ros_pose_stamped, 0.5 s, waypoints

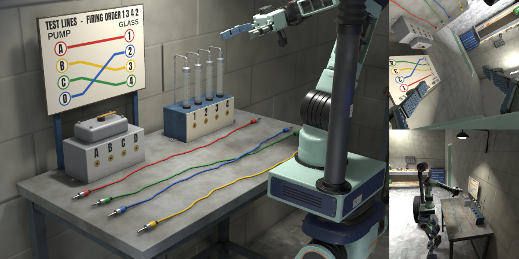R 406 -76 1294, 22 95 -22, -95 26 19, 138. Base. Camera -640 1307 1627, 62 -70 -35, -75 -66 0
pose: {position: {x: 0.4060, y: -0.0762, z: 1.2936}, orientation: {x: -0.425, y: 0.655, z: 0.434, w: 0.450}}
gripper: {position: 0.1380}
base: {forward: 0.0000, left: 0.0000, turn_left: 0.000}

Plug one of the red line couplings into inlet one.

pose: {position: {x: 0.4404, y: -0.1077, z: 1.2012}, orientation: {x: -0.521, y: 0.703, z: 0.334, w: 0.351}}
gripper: {position: 0.0994}
base: {forward: 0.0001, left: 0.0000, turn_left: 0.000}
